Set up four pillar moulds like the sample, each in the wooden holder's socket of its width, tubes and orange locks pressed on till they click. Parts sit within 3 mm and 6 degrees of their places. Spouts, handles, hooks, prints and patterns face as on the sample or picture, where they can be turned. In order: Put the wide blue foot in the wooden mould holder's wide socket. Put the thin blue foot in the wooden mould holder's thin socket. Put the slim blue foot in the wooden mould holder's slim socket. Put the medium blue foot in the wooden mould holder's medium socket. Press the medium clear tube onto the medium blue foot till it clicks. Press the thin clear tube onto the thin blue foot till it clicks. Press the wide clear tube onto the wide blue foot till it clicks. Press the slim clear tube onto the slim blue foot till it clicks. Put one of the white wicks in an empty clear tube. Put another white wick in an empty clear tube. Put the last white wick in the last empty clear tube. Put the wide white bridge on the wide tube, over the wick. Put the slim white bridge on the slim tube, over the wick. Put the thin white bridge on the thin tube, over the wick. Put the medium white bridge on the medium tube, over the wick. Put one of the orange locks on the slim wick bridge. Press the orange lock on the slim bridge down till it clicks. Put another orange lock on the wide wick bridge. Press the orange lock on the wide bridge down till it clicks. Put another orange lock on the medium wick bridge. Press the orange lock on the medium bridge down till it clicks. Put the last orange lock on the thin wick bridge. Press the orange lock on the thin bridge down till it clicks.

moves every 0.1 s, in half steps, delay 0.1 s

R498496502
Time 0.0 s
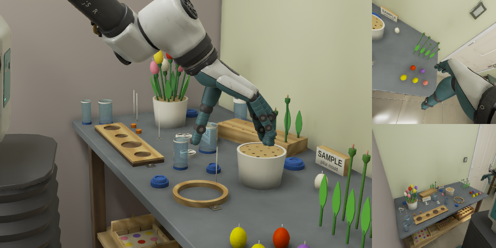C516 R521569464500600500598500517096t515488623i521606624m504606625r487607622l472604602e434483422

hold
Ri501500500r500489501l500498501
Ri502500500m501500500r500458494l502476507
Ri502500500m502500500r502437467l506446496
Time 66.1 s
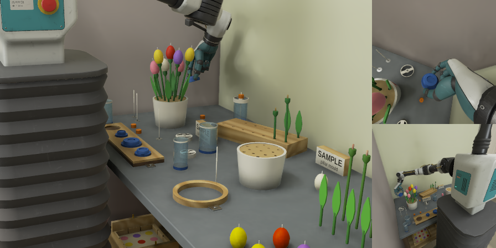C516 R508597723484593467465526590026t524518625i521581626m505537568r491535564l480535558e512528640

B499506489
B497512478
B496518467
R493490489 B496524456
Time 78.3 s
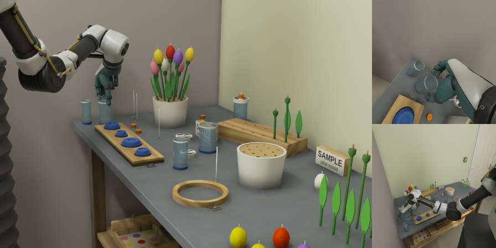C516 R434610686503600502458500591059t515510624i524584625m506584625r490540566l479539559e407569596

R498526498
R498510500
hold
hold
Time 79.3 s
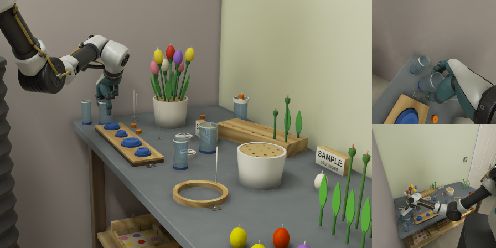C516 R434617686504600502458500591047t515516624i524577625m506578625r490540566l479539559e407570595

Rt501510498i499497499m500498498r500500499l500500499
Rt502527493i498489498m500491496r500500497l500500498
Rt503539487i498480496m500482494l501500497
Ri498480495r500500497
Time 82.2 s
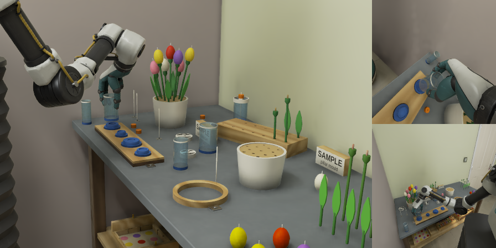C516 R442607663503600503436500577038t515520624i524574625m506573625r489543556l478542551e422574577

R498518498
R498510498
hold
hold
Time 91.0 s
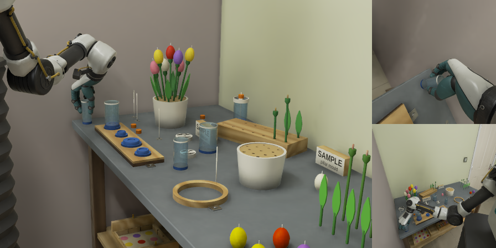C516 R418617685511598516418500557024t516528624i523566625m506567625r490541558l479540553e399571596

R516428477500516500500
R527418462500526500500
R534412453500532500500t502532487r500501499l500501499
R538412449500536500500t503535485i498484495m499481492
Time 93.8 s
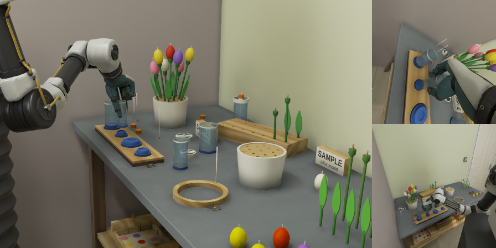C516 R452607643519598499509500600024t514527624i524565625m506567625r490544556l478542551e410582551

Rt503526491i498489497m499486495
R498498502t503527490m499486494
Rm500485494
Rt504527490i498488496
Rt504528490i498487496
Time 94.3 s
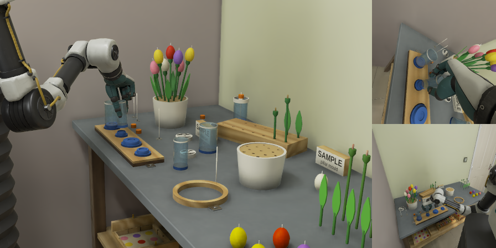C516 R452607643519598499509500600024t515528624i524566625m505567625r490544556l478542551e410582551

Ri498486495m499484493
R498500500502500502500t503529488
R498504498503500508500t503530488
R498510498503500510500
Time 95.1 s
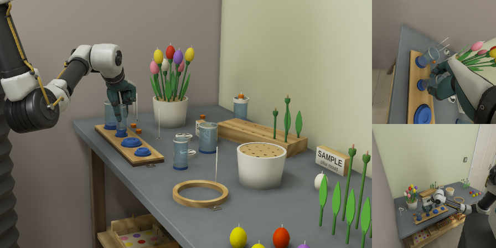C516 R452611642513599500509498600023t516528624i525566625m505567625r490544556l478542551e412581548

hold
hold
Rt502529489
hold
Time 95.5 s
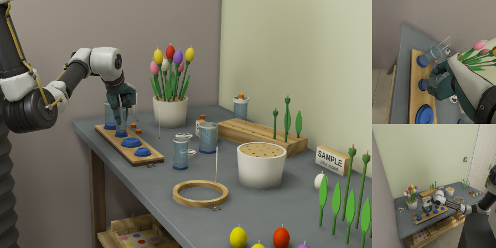C516 R452613642513599500509498600023t516528624i525566625m505567625r490544556l478542551e412582548

R498502502
R496510500
R496516500
R496522498t504532487i497484495m501482493
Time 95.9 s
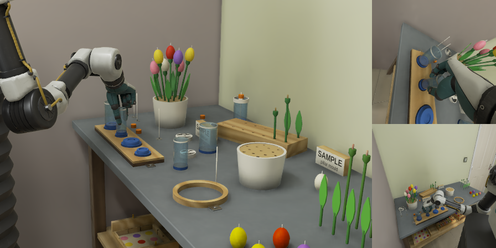C516 R452613642514599501509498600023t515528624i524565625m505567625r490544556l478542551e412582548

R496528498t504533487
R496536498t505533486i497485495
R496542496
R497546494
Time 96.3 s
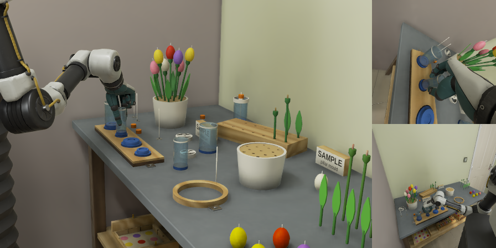C516 R452613643515599502509496600023t513527624i524565624m507567625r490544556l478542551e411582548

R497546494t506536485i497485495m499482492
Rt506537484i497484495m499481492
hold
hold
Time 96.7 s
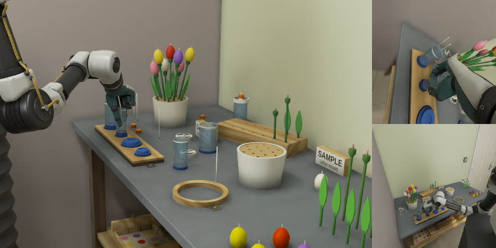C516 R452614643515599503509496600023t513527623i524564624m507566624r490544555l478542551e411582548

R496528496
R502500504500500500500
hold
hold
hold
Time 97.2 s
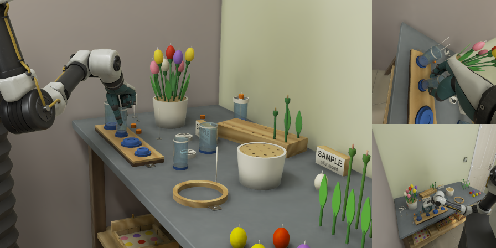C516 R452613643515599503509496600023t513527623i524564624m507566625r490544555l478542551e411582548

hold
hold
R498502502496500502500t506535486i498485495m498481492
R498500500494500503500
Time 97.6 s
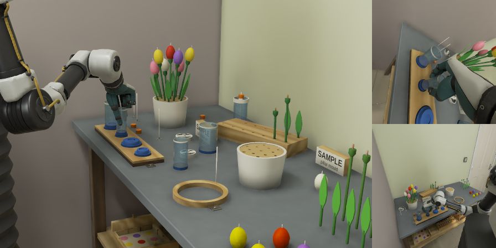C516 R452613643516599503509496600023t513527623i524564625m507566625r490544555l478542551e411582548

R498500500496500504500
Rt506533487i497486495m500482492
Rt505532488m500483493
Rt505531488i497487495
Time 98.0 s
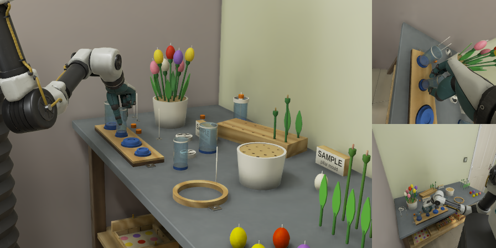C516 R452613643514599500509499600023t513527623i525564625m506566625r490544555l478542551e412582548

Rt503524492i497490497m499487495
R498502500t501509498i499497499m500495498
R498506500t500499500i500501500m500501500
Rt500497500i501503500m501503500
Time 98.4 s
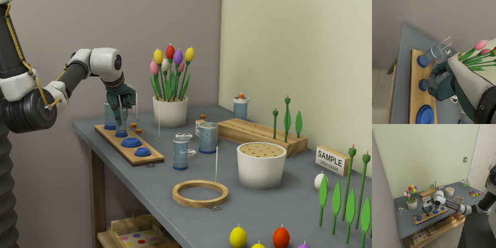C516 R452613643514599500509498600024t513527624i524565625m506567625r490544555l478542551e411582548

R498506500t500496500i501505500m500505500
Rt501492500i500510500m500509500r500498504l501498504
Rt502493500m500508500r500497506l500499503
Rt502496500i499504500m500503500r501496507l501498506
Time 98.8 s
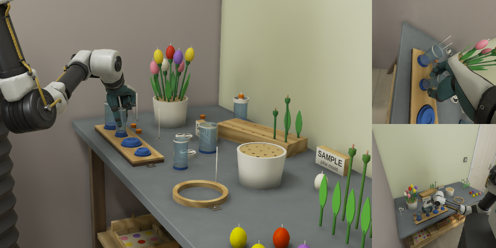C516 R452614642514599500509499600035t513522624i525571625m506573625r490543556l478541551e411582548

R496498502t501500501i499501501r500499507
R496490502r500500507l500500503
R498476502m500499500r500501507l500500502
R500454502l500500502
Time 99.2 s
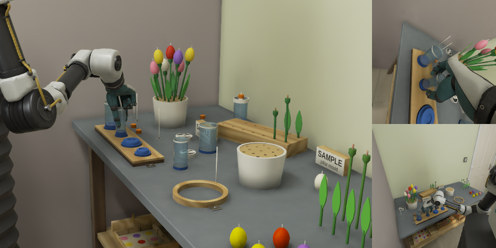C516 R451613642513599500509499600042t515518624i524576625m506576625r490540564l478539557e411582548

R500436502r499500500
R498438500r500500498
R498448500
R498470502
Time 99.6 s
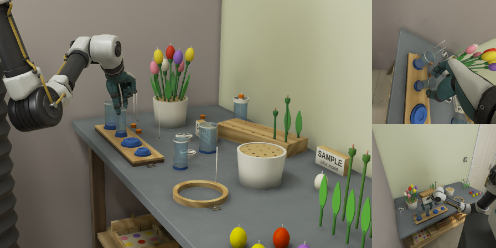C516 R452603642514599500509499600042t515519625i524575626m506575625r490540567l478539559e415581550

hold
hold
R498498500
R500496498t500494500i500505500m500506500
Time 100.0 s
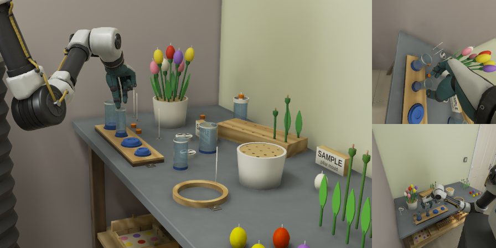C516 R452599643513599500509499600042t515519625i524575626m506575625r490540566l478539559e416580551

R516492495500508500500t500488500i500512500m500512500
R535486491500518502500
R558482483500526504500
R572480478500532504500
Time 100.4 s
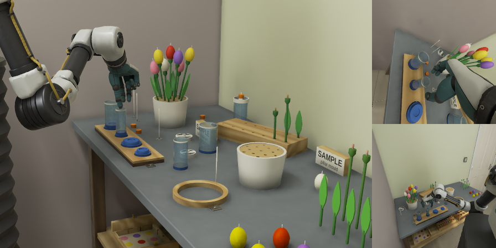C516 R455598641513599499515499599061t515509625i524585626m506585625r490540566l478539559e420579549

R580482474502536504500
R580484474502538504500
R580490474502538504500
R580494476502536504500
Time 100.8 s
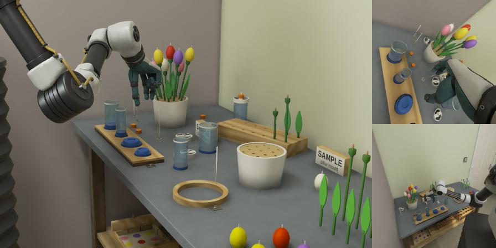C516 R472595636508600497539499592065t515507625i524587626m506587625r490540566l478539559e435570542

R578498476502536502500
R580502474502538502500
R580508474502538502500
R580510476504536502500
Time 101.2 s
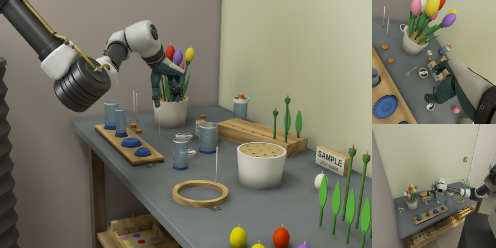C516 R489595631505600497563500578065t515507625i524587626m506587625r490540566l478539559e445562538

R580512474504536502500
R578514474504536502500
R574516476502536502500
R568520479502532502500
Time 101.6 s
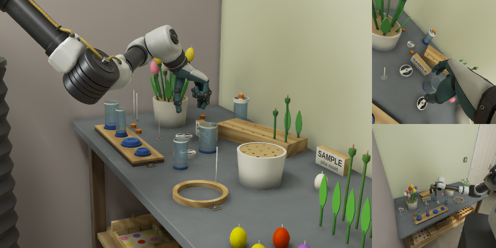C516 R507598625501600499581500559065t515507625i524587626m506587625r490540566l478539559e449558539

R547524484502522500500
R527526490502514500500
R510516495
R500502498500502498500
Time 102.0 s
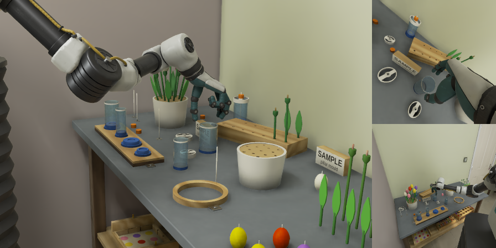C516 R518604622499600500590501543066t515507625i524587626m506587625r490540566l478539559e449559544

hold
hold
R498498502
hold
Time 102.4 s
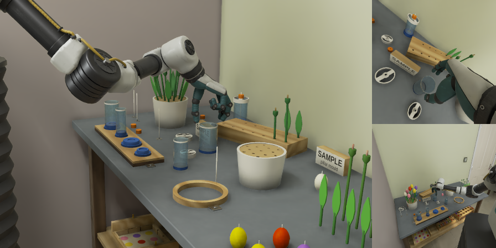C516 R518605621500600500591500542066t515507625i524587626m506587625r490540566l478539559e449560544

hold
hold
R496512500
R496530502
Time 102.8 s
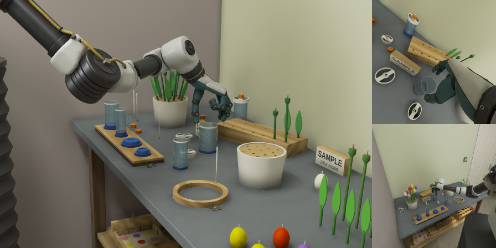C516 R518605622500600500591500542066t515507625i524587626m506587625r490540566l478539559e449560545

R498542502
R498544500
R498534500
R498520500
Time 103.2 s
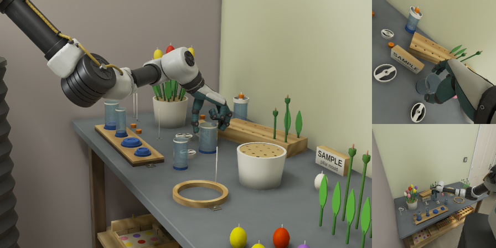C516 R518613622500600500591500542066t515507625i524587626m506587625r490540566l478539559e445563547

R498508500
hold
hold
hold
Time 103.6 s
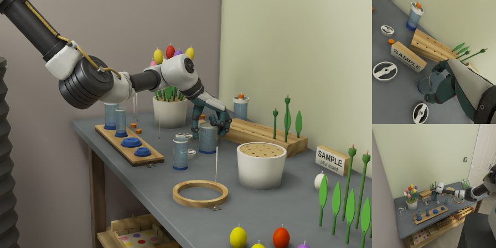C516 R518616622500600500591500542066t515507625i524587626m506587625r490540566l478539559e444564549

hold
hold
R498496498
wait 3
Rt500512500i500489500m500488500
hold
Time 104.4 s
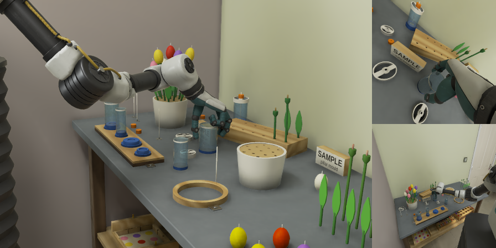C516 R518616621500600500591500542065t515507625i524587626m506587625r490540566l478539559e444564548

Rt500511500i500489500m500488500
Rt501505499i499498499m500498499r500500499
Rt502522495i499492498m500491497r500500497l501500498
Rt503537490i498485497m500485495
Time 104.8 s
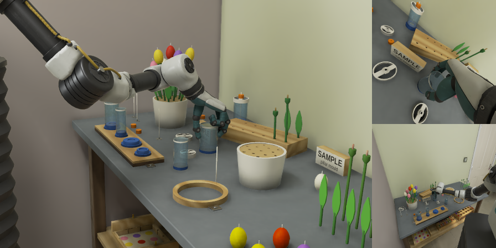C516 R518616622500600500591500542048t515515625i524578625m506577625r490540566l478539559e444564548

Rt503539487i498481496m499481494r500500497l501500497
Rt503540486i498478495m499478493r500500497
Ri498477495r500500497l500500498
Rt503538487i498478495r500500497l500500498
Rt502536489i498479496m500480494r500500497l500501498
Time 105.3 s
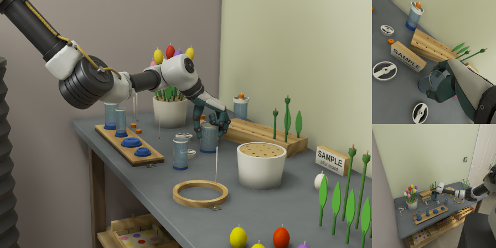C516 R518616622500600500591500542045t515518624i524578625m505577625r490540562l479540556e444564548

Rt502533490i498482497m500482495l500501498
R494486500t502530492i498484497m501484496r500501497l500501498
R490466499t502527493i498486497m501485496l500501498
R474450500t501524495i498487498m500486497l500501498
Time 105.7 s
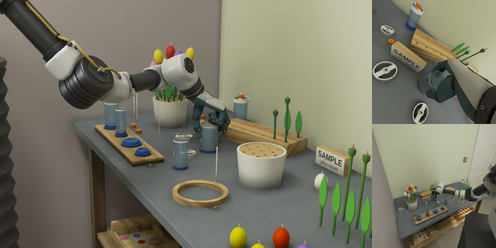C516 R518616621500600500591500542045t515517624i524577625m506577625r490541559l479541553e444564548

R450446500t501523495m500487497r499501499
R422454500i498488498
R406462500r499501499
R394468501t502527494i498487498m500486496r500501499
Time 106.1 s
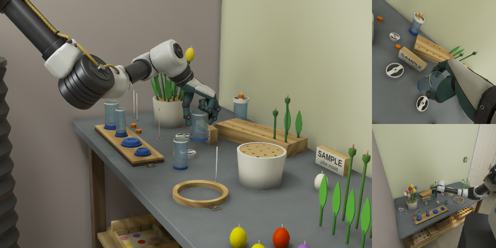C516 R509606622500600501591500542046t514516624i524577625m506577625r490542557l478542551e445562540

R390476501t502530492i498485497m500484495
R390484501t503532491i498484497
R389488503
R393496503
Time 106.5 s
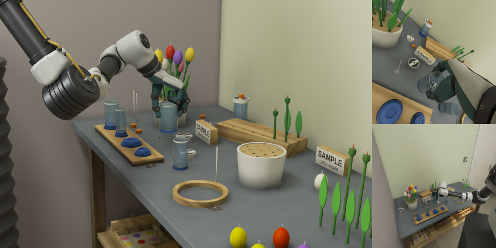C516 R486601621500600501591499542045t515517624i524577625m506577625r490542556l478542551e437568536

R402506502
R420514501
R446522502t502530492i498485497
R472522502
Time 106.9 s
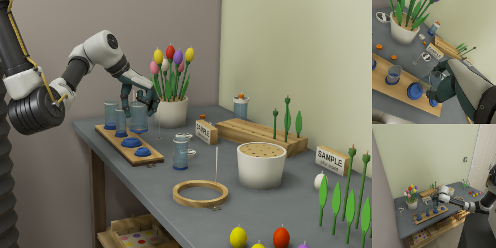C516 R466602622500600501591500542045t515517624i524577625m506577625r490542556l478542551e416579540

hold
Rt502529493m499485496
hold
hold
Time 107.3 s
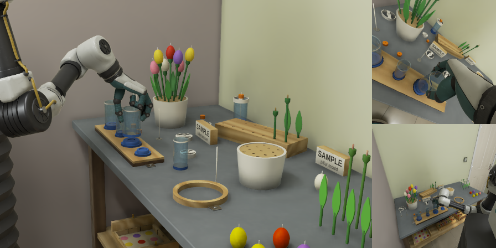C516 R463605622500600500591500542045t515517624i524577625m506577625r490542556l478542551e411581540

Rt502528493i499486498
hold
hold
hold
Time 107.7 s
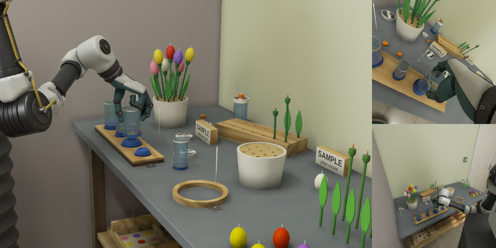C516 R463605622500600500591500542045t515517624i524577626m505577625r490542556l478542551e411581540

hold
R498500502
Rt502527494
R498498502m501486496
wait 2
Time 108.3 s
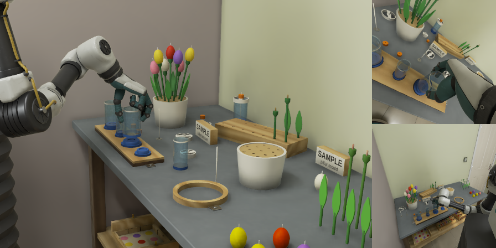C516 R463606622500600500591500542045t515516624i524577626m506577625r490542556l478542551e410581540

R496506504498500500500
R494514503496500498500
R494516503
R496516502
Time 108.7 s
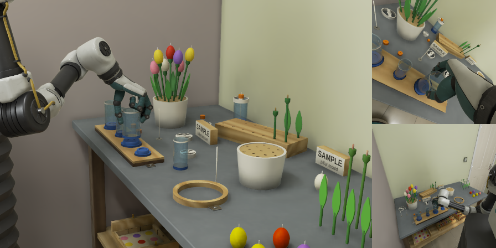C516 R462607622500600499591500542045t515516624i524577626m507577625r490542556l478542551e409582541

R498516500
R498512500
R498506500
hold
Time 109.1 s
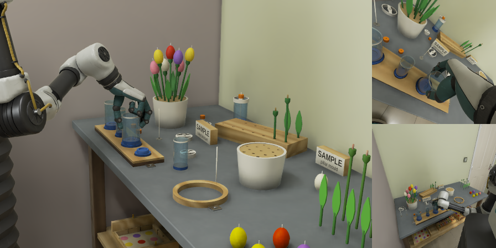C516 R462611622501600499591500542045t515516624i524577626m507577625r490542556l478542551e407582541

hold
R498508500
R496518500
R496526500t503528493
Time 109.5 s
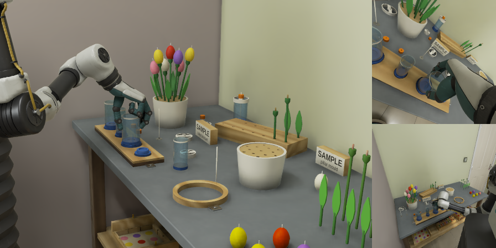C516 R462611622501600499591499542045t514516624i524576626m507577625r490542556l478542551e407582541

R496534498t504530493i498486497m499485496
R494542498t504531492i498485497
R494546496t504535490i498483496m499483495r500501500
R494544496t505537489i498482496m500482495
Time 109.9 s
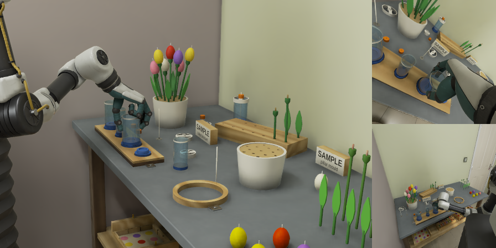C516 R462612622503600500590497543045t513516624i524576625m506576624r490542556l478542551e406582541

Rt505538489m500481495
R494544496i498482496
Rt505538488
R502500504500500500500
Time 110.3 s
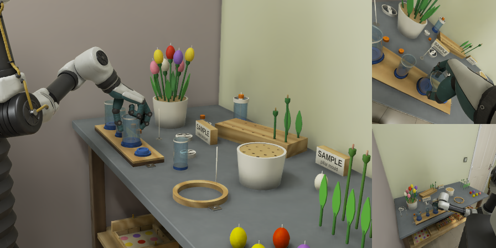C516 R462612622503600500590497543044t513516624i524576625m505576624r490543556l478542551e406582541

hold
hold
hold
hold
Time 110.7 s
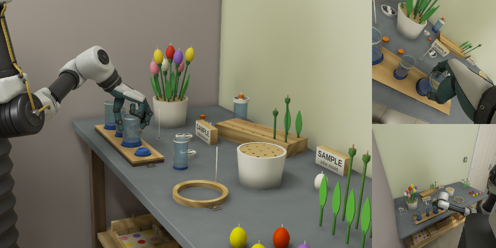C516 R462612623503600500590497543045t512515624i524575625m505575625r490543556l478542551e406582541

R498504502
R498502502
R498500502
R498498500t506537490i498485497m500483495
R496496500500500500500t506533492i498487498m500486496
